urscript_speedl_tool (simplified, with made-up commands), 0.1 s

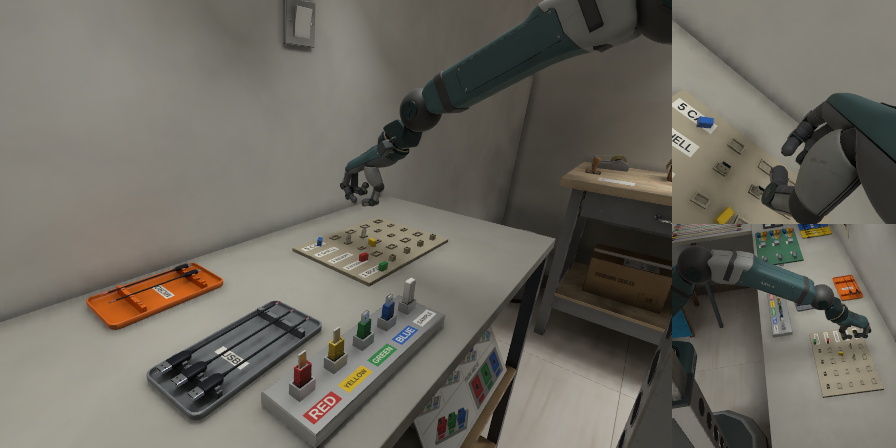R 63 243 777, 0 100 0, -70 0 71, 6, tips 17 32 107, 18 62 108, 7 44 74. Base. Camera 328, 2 35 94, 100 -5 0

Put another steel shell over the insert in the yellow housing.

speedl(in_tool([0.000, 0.000, 0.000, 0.00, 0.00, 0.00]), a=5)
rq_move(240)
set_thumb([0.000, 0.000, 0.000])
set_index([0.000, 0.000, 0.000])
set_middle([0.000, 0.000, 0.000])
set_base([-0.011, 0.000, -0.01])
